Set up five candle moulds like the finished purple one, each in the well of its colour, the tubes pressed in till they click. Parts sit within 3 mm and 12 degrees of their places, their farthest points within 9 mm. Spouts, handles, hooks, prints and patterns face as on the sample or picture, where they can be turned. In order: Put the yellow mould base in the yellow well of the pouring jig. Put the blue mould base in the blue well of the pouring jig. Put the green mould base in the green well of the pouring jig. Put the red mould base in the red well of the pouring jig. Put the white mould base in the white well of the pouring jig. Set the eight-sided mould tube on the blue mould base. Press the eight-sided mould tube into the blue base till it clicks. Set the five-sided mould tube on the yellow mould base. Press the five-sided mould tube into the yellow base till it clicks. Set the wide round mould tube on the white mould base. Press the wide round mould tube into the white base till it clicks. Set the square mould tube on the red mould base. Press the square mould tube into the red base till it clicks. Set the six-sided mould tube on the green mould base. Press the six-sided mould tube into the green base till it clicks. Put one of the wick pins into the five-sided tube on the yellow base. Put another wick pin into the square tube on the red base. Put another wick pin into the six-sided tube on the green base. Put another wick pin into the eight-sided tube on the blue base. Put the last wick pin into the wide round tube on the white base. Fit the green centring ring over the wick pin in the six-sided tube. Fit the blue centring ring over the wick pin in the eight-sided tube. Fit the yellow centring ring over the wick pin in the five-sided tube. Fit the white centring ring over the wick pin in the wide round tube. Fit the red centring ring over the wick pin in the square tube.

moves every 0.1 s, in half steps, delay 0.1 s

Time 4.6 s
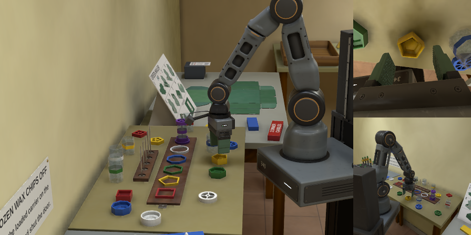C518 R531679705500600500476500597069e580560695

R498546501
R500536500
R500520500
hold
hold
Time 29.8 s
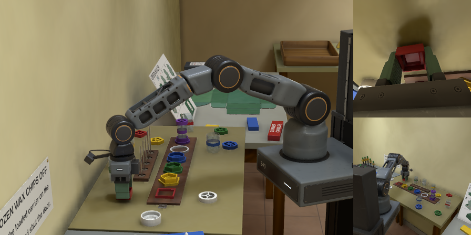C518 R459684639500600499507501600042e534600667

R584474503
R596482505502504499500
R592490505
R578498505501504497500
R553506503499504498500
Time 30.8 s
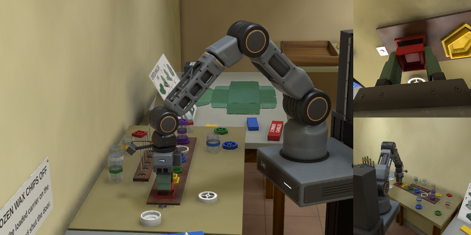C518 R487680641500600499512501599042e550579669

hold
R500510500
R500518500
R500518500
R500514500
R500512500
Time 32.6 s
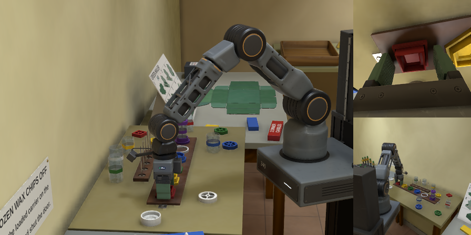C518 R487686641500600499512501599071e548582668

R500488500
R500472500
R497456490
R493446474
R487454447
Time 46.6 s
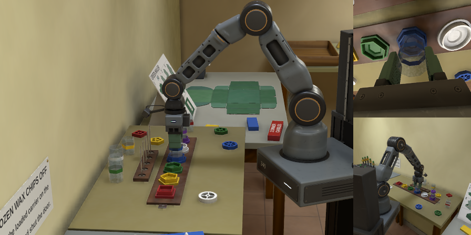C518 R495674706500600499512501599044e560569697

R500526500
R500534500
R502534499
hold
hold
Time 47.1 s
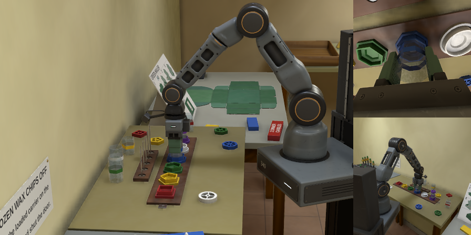C518 R495678706500600499512501599044e557570697

R503508501
R503504501
R503496501
R500492500
R500492500
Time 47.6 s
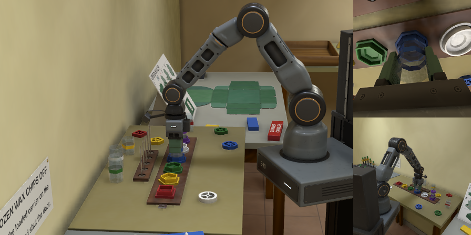C518 R495678706500600499512501599044e558570697

hold
R500498500
hold
hold
R500506500
R500510500
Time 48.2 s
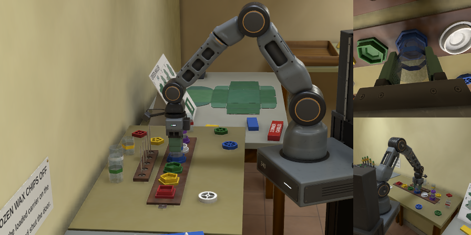C518 R495677706500600499512501599044e558570697

R500508500
hold
hold
R500502500500500500512
hold
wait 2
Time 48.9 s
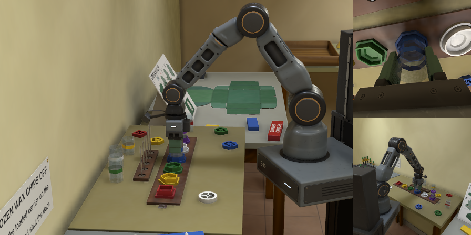C518 R495678706500600499512501599046e557570697

hold
hold
R500480500
R498442501
R500434500
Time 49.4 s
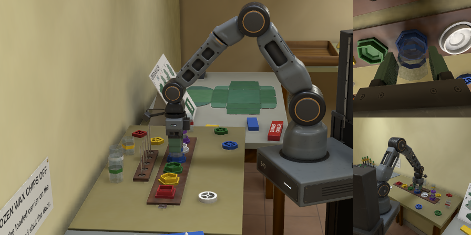C518 R495675706500600499512501599056e558570697

R500466500
hold
hold
hold
R500500500500500500472
hold
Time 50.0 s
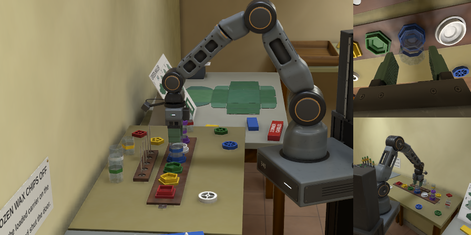C518 R495668706500600499512501599056e563567696

hold
hold
hold
hold
hold
hold
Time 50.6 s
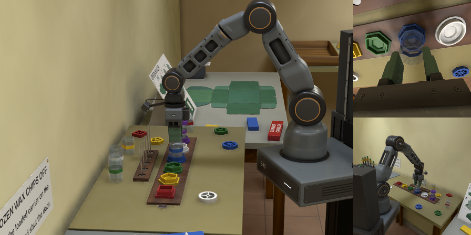C518 R495668706500600499512501599033e563567696

R500502500
R500506500
R500510500
R500516500
R500524500
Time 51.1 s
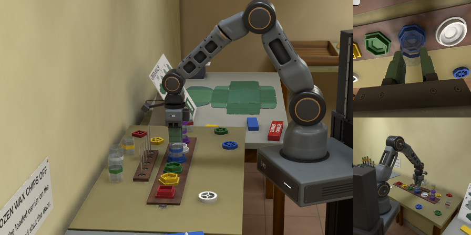C518 R495669706500600499512501599028e562567696

R500534500
R500538500
hold
R500530500
R502516499
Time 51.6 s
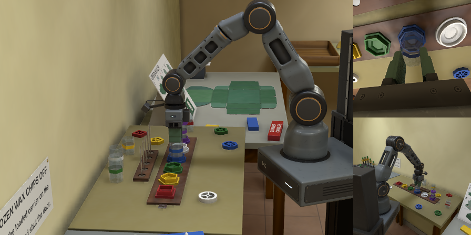C518 R495669706499600499512501599028e562567696

R502506499
R500496500
R500492500
R500492500
hold
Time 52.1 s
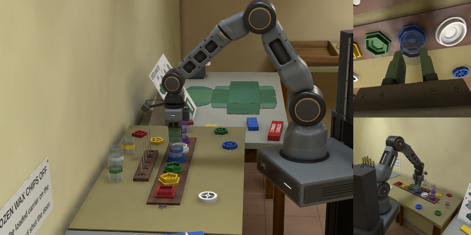C518 R495668706500600499512501599028e563567696

hold
hold
R500500500500500500528
hold
hold
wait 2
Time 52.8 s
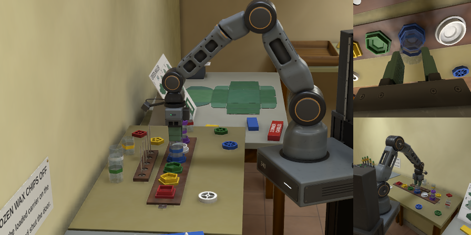C518 R495668706500600499512501599043e563567696

hold
hold
hold
R500512500
R500530500
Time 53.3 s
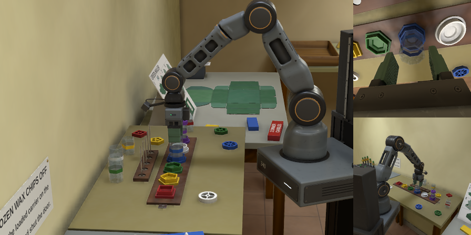C518 R495669706500600499512501599056e562567696

R500536500
R500528500
R500516500
hold
hold
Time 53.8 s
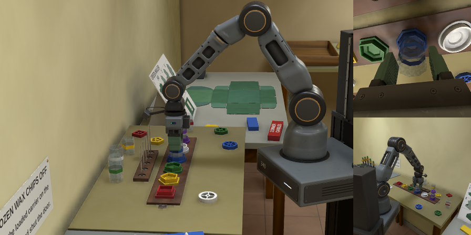C518 R495675706500600499512501599056e559569697

hold
R500500500500500500460
R500500500500500500460
R500500500500500500460
R500500500500500500460
R500500500500500500460
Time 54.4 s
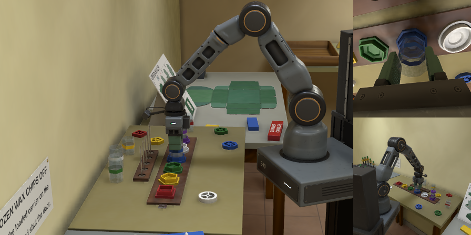C518 R495675706500600499512501599044e559569697

R500500500500500500490
R500498500500500500490
R500494500500500500490
R500492500
hold
hold
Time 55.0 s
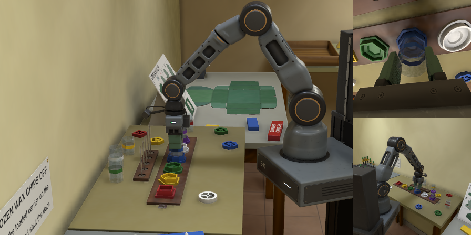C518 R495674706500600499512501599044e559569697

hold
hold
hold
R500504500
R500508500
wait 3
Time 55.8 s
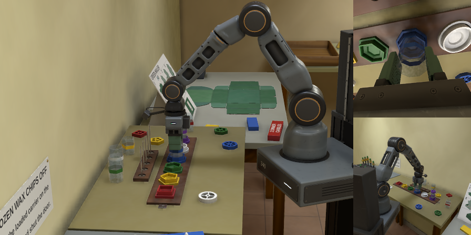C518 R495675706500600499512501599044e559569697

R500500500500500500516
hold
hold
hold
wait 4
R500496500
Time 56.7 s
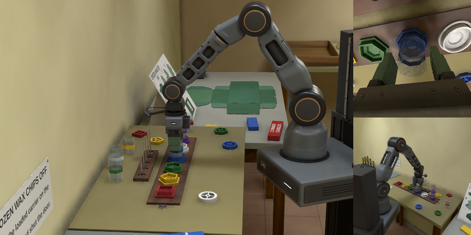C518 R495675706500600499512501599060e559569697

R500486500
R500474500
R500462500
R493454504500498500500
R481446511500492500500
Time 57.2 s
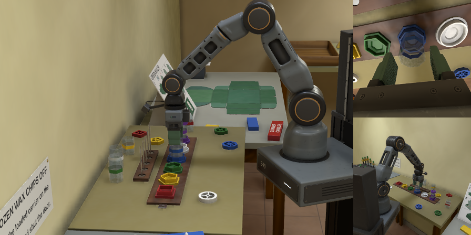C518 R495667707500600499512501599060e563567696

R462450523500488500500
R442460535500486500500
R426474544500484500500
R419486548500482500500
R420496550500484500500
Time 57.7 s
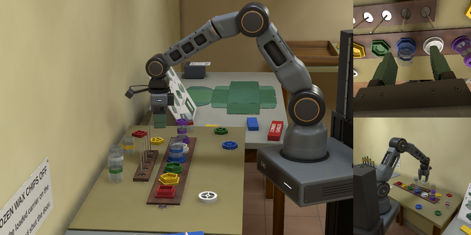C518 R478657716500600499497501600060e554573700

R419500548501484502500
R419510548501484502500
R423522546501484502500
R435538539501482502500
R454548528500482500500
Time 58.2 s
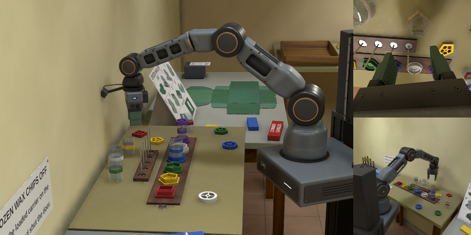C518 R458661729499600499481501598060e537591707

R473548516500486500500
R488538507501488502500
R497524502501492502500
hold
hold
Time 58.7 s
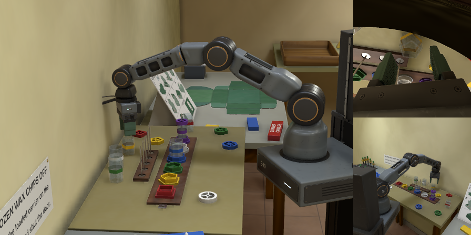C518 R454670731500600499472501596060e533598709

hold
hold
hold
R500524500
R499548498
R499552498
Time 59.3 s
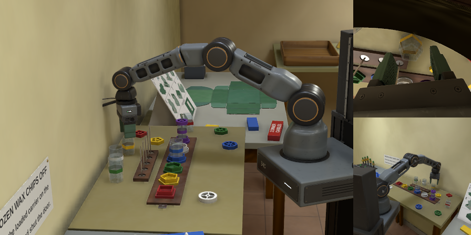C518 R454674731499600499472501596060e533599709

R502540499
R502520499
R500506500
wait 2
R500500500500500500460
R500500500500500500460
R500500500500500500460
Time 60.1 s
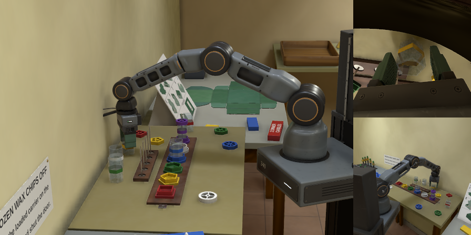C518 R454681731499600499472501596060e531602709

hold
R500500500500500500460
R500500500500500500460
R500500500500500500490
R500500500500500500490
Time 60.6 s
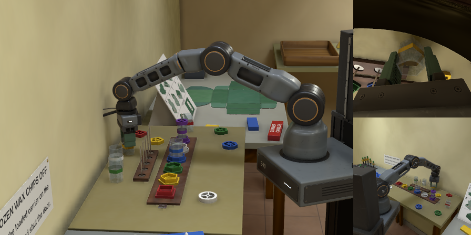C518 R454681731499600499472501596042e531602709

R500492500500500500490
R500480500
R500462500
R502442496
R505422490500502500500
R511412479
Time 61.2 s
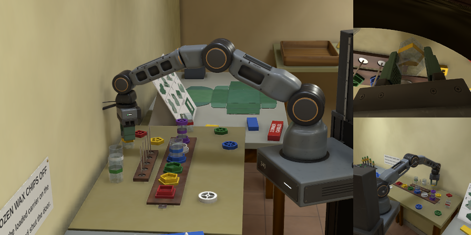C518 R454673731499600499472501596042e533598709

R518414464500502500500
R529424447500502500500
R536442432500502500500
R540464420499502498500
R543484413499502498500
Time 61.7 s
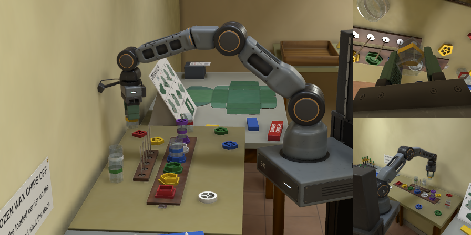C518 R460651719499600500474500597042e542583702

R547494411500502500500
R549496410500502500500
R547496411499502498500
R545498412499502498500
R545498412500504500500
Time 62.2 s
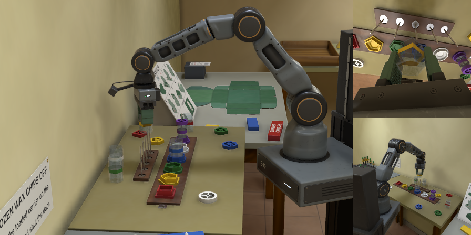C518 R474649692499600500477500597042e556570690

R547504411
R545516412
R540534422499502498500
R534556435
R525570452497502499500
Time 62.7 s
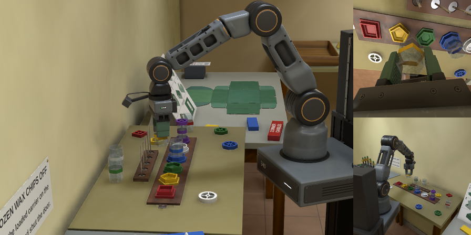C518 R486652671500600500479500598042e562567684

R516572472498502501500
R506560487500502500500
R501542495500502500500
R502524499
hold
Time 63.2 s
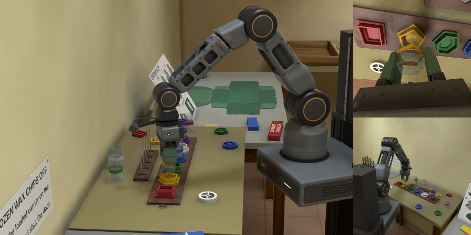C518 R490670663500600500481500598042e557571680

R500500500
hold
hold
R498510501
R499522503
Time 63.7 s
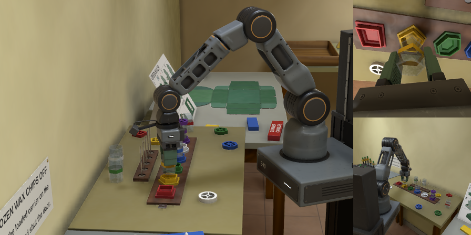C518 R490671663500600499481500598042e557571680

R500524500
R500520500
R500514500
R500508500
R500504500
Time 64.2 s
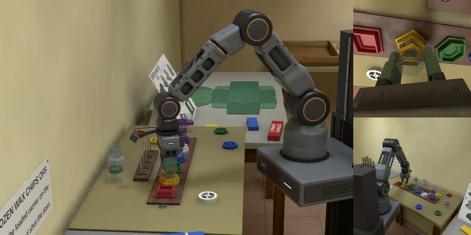C518 R490676663500600499481500598042e555573679

hold
hold
R500504500500500500513
hold
hold
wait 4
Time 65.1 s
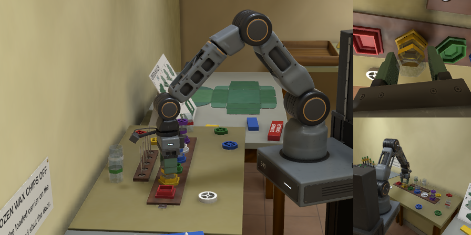C518 R490677663500600499481501598055e554573679

hold
R500484500
R500458500
R500454500
R500476500
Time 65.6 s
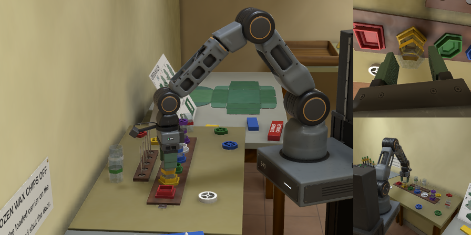C518 R490670663499600499481501598055e557571680

hold
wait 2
R501500502500500500472
hold
R500500500
hold
